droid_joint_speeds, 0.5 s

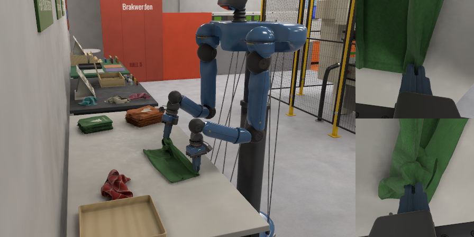R joints -15 -9 132 -4 -109 -100, 391 -146 123, 25 0 -97, 89 40 23, 3. L joints -15 -7 116 0 -110 -74, 368 135 41, -2 0 -100, -100 0 2, 4. Torso joints 697. Base. Camera 1197 1412 800, -47 -83 -31, -87 49 0

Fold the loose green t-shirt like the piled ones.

[0.05, -0.06, 0.13, -0.01, 0.01, -0.11, 0.94, -0.01, -0.03, 0.04, -0.01, 0.02, 0.01, 0.99, 0.000, 0.000, 0.000, 0.000]
